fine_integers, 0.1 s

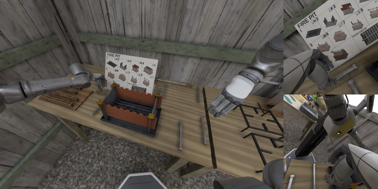R 364 -345 246, 3 22 -98, -59 79 16, 42, tips 14 22 134, 25 80 135, 7 79 135, -11 81 132. L 740 254 74, -2 -5 -100, -94 35 1, 31, tips 15 -27 134, 25 -75 135, 6 -74 135, -11 -76 131. Base. Camera 136 -7 603, 69 -5 -72, -7 -100 0
36421,-34547,24639,-9329,28836,3022,4156,1391,2192,13360,2511,7989,13508,696,7949,13483,-1105,8052,13156,74049,25386,7417,17621,-25445,388,3143,1470,-2698,13399,2465,-7498,13548,621,-7425,13508,-1100,-7558,13134,0,0,0

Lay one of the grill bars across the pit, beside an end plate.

36392,-34530,24662,-9330,28835,3024,4180,1429,2210,13362,2441,7979,13491,698,7942,13487,-1101,7981,13151,74714,24915,4812,17662,-25473,466,3144,1481,-2725,13410,2463,-7430,13550,620,-7452,13501,-1101,-7552,13137,3,-2,-1
